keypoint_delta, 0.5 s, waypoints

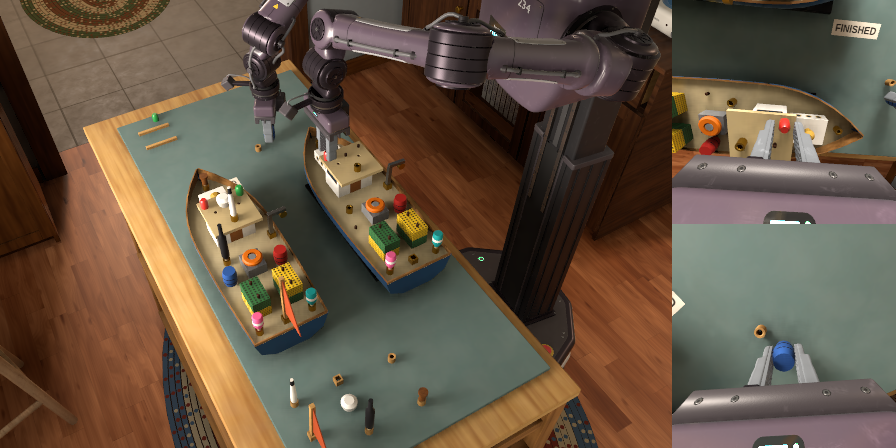R -177 1095 1276, 0 100 -1, 2 1 100, 27. L -30 959 1060, 0 100 0, -49 0 87, 25. Base. Camera 1135, -1 75 66, 100 1 0

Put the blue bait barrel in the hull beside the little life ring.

R517451444501500508500500492 L514469460493500512506500489 B500500500
